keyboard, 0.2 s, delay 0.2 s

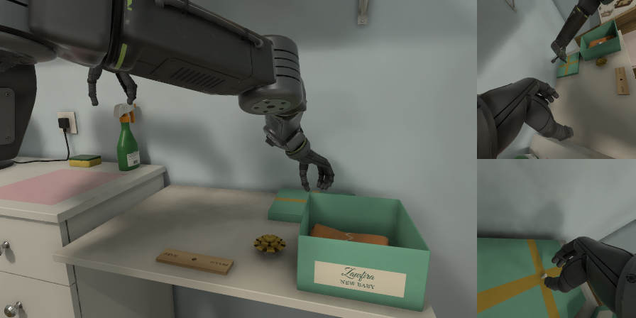R 201 256 770, 8 100 3, 92 -9 38, 27, tips 13 19 104, 18 59 105, 4 59 105, -10 60 102, -23 62 92. L -283 14 676, 0 100 0, -92 0 -38, 59, tips 12 -3 105, 18 -75 106, 3 -75 105, -11 -76 103, -23 -77 91. Base. Camera 326, 0 22 97, 100 2 0

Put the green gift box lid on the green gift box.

R> f6 x1 thumb 0 3 -1 middle 0 -1 0 ring 0 -1 0 little 0 -1 0
